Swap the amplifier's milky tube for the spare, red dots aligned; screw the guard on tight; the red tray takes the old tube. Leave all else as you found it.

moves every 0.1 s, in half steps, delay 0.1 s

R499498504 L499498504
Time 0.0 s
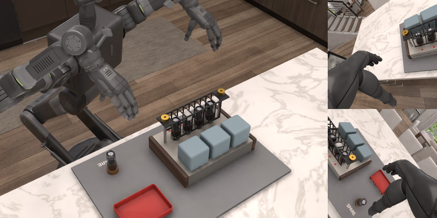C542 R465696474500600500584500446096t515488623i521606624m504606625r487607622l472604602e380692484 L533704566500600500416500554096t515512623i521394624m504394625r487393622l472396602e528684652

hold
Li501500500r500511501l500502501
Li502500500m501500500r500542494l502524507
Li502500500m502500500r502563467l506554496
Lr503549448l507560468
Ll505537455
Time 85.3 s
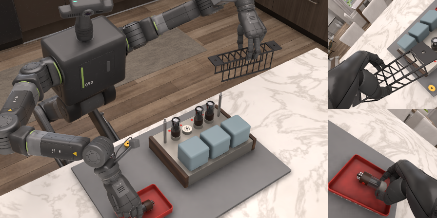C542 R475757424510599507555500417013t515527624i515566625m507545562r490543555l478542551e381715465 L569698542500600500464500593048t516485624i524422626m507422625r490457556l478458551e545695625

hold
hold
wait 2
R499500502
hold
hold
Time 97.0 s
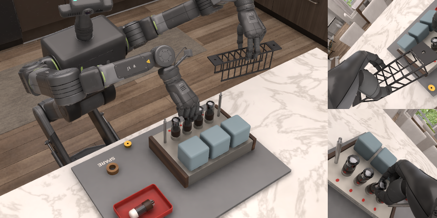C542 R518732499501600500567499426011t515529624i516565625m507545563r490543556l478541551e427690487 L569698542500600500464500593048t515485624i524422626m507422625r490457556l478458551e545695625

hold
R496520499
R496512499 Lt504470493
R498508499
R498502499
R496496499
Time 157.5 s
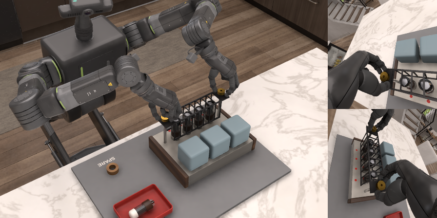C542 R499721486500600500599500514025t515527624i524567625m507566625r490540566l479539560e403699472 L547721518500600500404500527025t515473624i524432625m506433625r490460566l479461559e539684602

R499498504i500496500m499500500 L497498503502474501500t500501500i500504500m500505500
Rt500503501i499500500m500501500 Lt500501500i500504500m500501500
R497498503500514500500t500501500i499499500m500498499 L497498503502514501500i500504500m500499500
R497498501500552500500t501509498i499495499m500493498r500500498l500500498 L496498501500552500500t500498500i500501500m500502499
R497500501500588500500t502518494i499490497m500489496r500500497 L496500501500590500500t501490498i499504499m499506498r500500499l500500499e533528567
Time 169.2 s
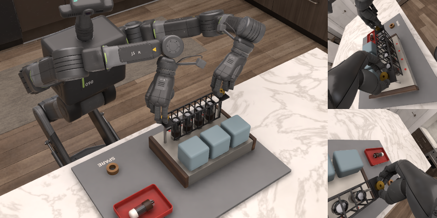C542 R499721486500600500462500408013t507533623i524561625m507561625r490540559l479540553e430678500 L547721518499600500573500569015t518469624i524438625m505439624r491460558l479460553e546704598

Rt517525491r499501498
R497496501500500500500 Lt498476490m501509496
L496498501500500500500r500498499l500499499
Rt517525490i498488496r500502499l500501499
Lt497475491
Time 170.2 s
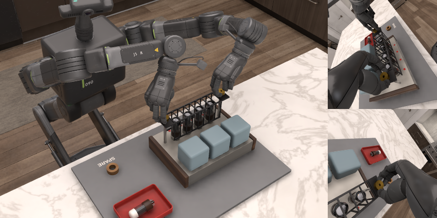C542 R498720487500600500458500409013t509533623i525563625m506559624r490543556l478542551e431679500 L547720518499600500575501566017t517470624i524438625m505438624r490457556l478458551e546704597

R499494497501424498500t501499500i500502500m500502500 L497498501501416498500t500501500i500498500m500498500
R498492499501398498500t501498500i500503500m500502500e416482450 L497496503498390499500t500501499i500498500m500497500
R496492499500388500500t502495500i500506500m500506500r500500502l500499501e415512431 L496498501498384499500t501502499i500497500m500497500
R496492499500382500500t504491500i500508500m500511500r500499504l500498504e416528427 L496498499498384499500m500498500
R496494499500382500500t505493500i499506500m501511500l501497504e420542428 L496498499500390500500t497499501i500502500m501498501r500503510l501503508
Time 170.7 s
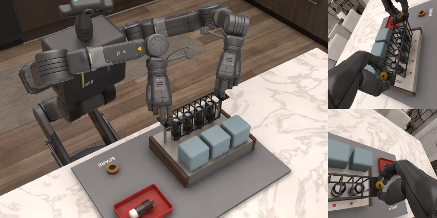C542 R499720486500600500520500402022t509528624i525567625m506564625r490542556l478542551e416676491 L547721518500600501518499598024t518473624i524435625m505434624r490457556l478458551e548701612

R498494499501386498500i499502500m501505500r500499506l501499505 L498496499498428499500i500505500l501503509
R497492501501396498500t502500500r500500504 L498496499498472499500t498497501r500501508
R497480501501432498500m500499501r500500503l500500502 L497498501500500500500t500495500i499505500
R495466502500470500500r500500502l500500502 L499498502500508500500t500495499i499502500m500502500
R480446508r500500502 L499498502500528500500t501488496i499505498m500505498r500500498l500499498
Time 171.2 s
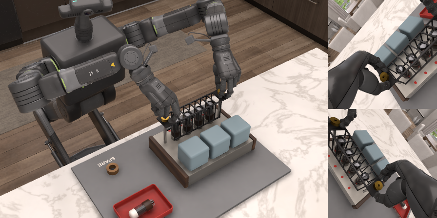C542 R498718486500600500588499452036t514522624i524572625m507573625r490541563l478540557e402687477 L547721517500600500469500595023t515472625i524438626m506432625r490460566l479461559e546697615

R459432513l500500502e472470511 L499498502500554500500t501481494i499508497m499508497r500500497l501500497
R434434518r500499501e452470508 L497498501500576500500t501478493i498511496m499509497r500500497l501500497
R415440522r500499501l501500501e438474505 L498496499500588500500t501477492i498514495m500508497r500500497l501500497
R413448524 L498496499500594500500t500477491i497514495m500509497r500500497
R422454521 L496496499500594500500t497480492m501507497r500500497l500500498
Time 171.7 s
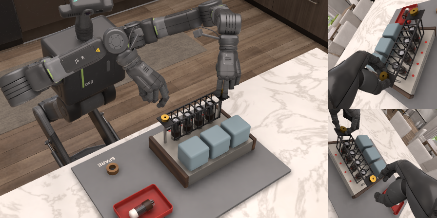C542 R487704490500600499589499455035t514522624i524572625m506572626r490540565l478539559e393681479 L547721518500600500515500599016t519468624i524437625m505437624r490460562l479461556e548701613

R441466517 L494496500499590502500t495478491i497515495m500507497r500500497l500500498e493510431
R460478511 L494496500499580502500t495482494i499512496m501506498
R479490505 L498496499500552500500t497493498i500503499m500502499r500500501l501500500
R493496502 Lt499501500i500498500m500499500l500500501
L500496500501506498500t498502500i500496500
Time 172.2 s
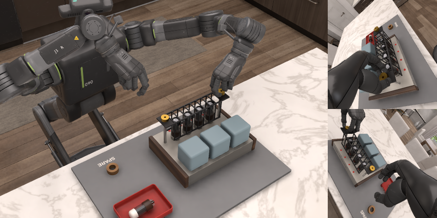C542 R475696493500600499589499454035t514522624i524572625m506572626r490540566l479539560e384679479 L547721518499600500574500567014t523467624i524439625m506438624r490460559l479461553e546704598

L500496500t498502500i500496500m500498500l500500501
Lt498502500i500497500m500497500
L497498501500494500500t498502500i500497500
L497498501500460500500t498502500m499499500
L497498501501418498500e511492576
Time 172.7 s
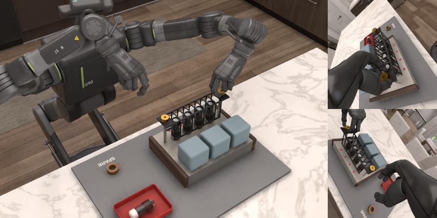C542 R475696493500600500589500454035t514522624i524572625m506572626r490540566l479539560e384679479 L547720518500600500575500566023t522471624i524434625m506434624r490460561l479461555e546704597

L497498503501392498500m500501500
L497496503498386499500
L497496501498384499500t497501500i500499500m501499500r500500502l500500502
L498498499498388499500t494501500i500501500m501499501r500500505l500500505e487460531
L496498499498424499500t495497500i500504500m501502501
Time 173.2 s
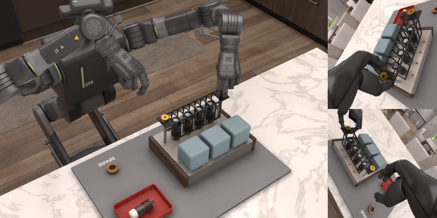C542 R475696493500600500589500454035t514522624i524572625m506572626r490540566l479539560e384679479 L547721518500600501501499600024t520473624i524432625m505434624r490460561l479461555e547700614

L496496499497470501500
L498498499499498502500i500504500m500504500
L499498502500506500500t500502500i500504500m500499500
L497498501500526500500i500504500m500499500
L497498501500552500500t500498500i499500500m500501500
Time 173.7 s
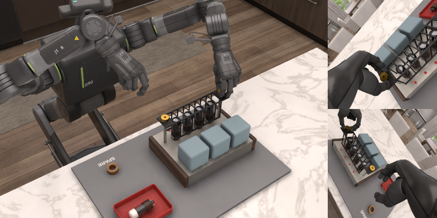C542 R475696493500600500589500454035t514522624i524572625m506572626r490540566l479539560e384679479 L547720517500600500470500595021t515472624i524437625m506436625r490460566l479461560e546696616

L499498502502574501500t501488497i499504498m500506498r500500499l500500498
L499498502500586500500t501483496i499506498m500508498r500500497e507522469
L497498501500592500500t500483495i499509497m500508497l501500497
L496496501498594499500i499511497r500500497
L496498501500588500500t497483495m500508497r500500497l501499497
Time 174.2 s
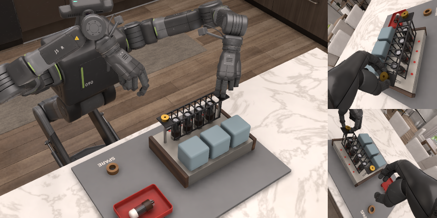C542 R475696493500600500589500454035t514522624i524572625m506572626r490540566l479539560e385680479 L547721518500600500529500596017t519469624i524437625m506438625r491460563l479461557e548702610

L493496502500580500500t495485495m500507497l500500498
L497496501500556500500t497494498i499503499m500503499r499500500l500501500e486498450
Lt499501500i500498500m500499500r500500502l500500502
L500498500501506498500t498501500i500496500m500498500l500500502
Lt497502500i500496500m500497500
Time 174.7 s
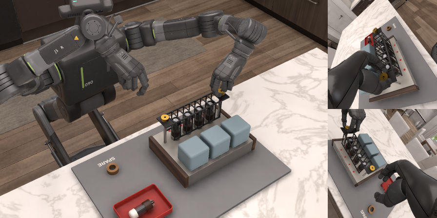C542 R475696493500600500589500454035t514522624i524572625m506572626r490540566l479539560e384679479 L547720518499600500575501566017t523470624i524438625m506438625r490460562l479461556e546703598

Lt498502500i500497500m500497500
L497498501500498500500t498502500i500497500
L497496501500466500500t498502500
L497496501501422498500
L499496504499392497500
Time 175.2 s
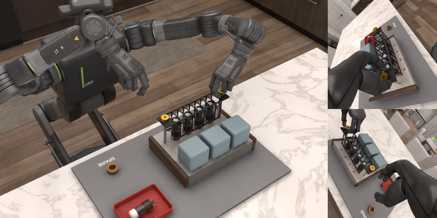C542 R475697493500600500589500454035t514522624i524572625m506572626r490540566l479539560e384679479 L547721517500600501571500571025t520473624i524433625m506434625r491460563l479461557e546703599

L497498503498384499500t499500500m500499500r500500501e501478579
L497498501498386499500t498500500i500499500m500498500r500500502l500500501
L496498499500386500500t496500500m500500501r499500503l500500503
L496496499498418499500t497496501i500504501m500504501
L496496499t498496500i500504500
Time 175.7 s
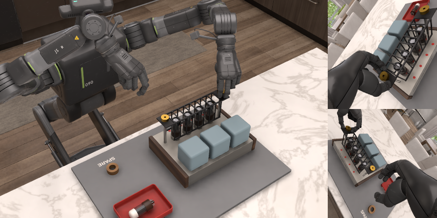C542 R475696493500600500589500454035t514522624i524572625m506572626r490540566l479539560e384680479 L547721518500600501484499599026t517474624i524432625m506433625r490460565l479461558e546697615

L497498501499496502500t499496500i500505500m500506500
Lt499500500i500506500m500501500
L499498502500524500500m500500499e502504501
L497498501500550500500t500498500i500501500m500503499
L499498502500574500500t501487496i499504498m500508497r500500499l500500498
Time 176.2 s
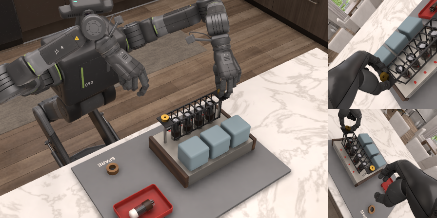C542 R475696493500600500589500454035t514522624i524572625m506572626r490540566l479539560e385680479 L547720517500600500474500596020t515472625i524438626m506436626r490460566l479461560e546696615

L499498502500586500500t502477492i498510496m500512495r500500497l501500497
L499498502500592500500t501472489i498514495m499514494
L496498501500594500500t498474490r500500497l501499497e500516441
L496498501500590500500t496476491m500511495r500500497
L494496500498584499500t494478492m501510496l500500498
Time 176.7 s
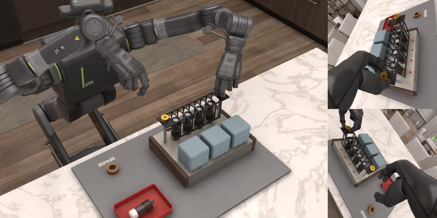C542 R475696493500600500589500454035t514522624i524572625m506572626r490540566l479539560e384679479 L548721518500600500542500591014t521468624i525438626m505440625r490460563l479461557e548703608

L493496502500558500500t493476491i497515495r500500497l500500498
L492496504500530500500t491476490l500500498
L495496502500496500500r500499497l500499498
Lt490476490i497515494l500499498
hold
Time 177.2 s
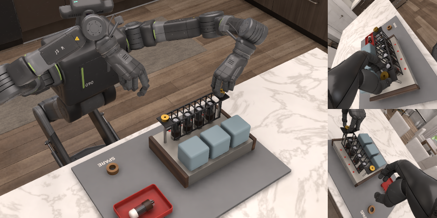C542 R475696493500600500589500454035t514522624i524572625m506572626r490540566l479539560e384679479 L548721517499600500573501568014t523468624i524438626m505442624r490460559l478460553e546704598

Lt489476490m501508496r500499499l500499498
hold
Lt494481493i498512496m500507497r500499499
Lt496492498i499505499m500503499r500501500l500500501
L495496502501500498500t501500500i500499500m500499500
Lt500501500i500499500
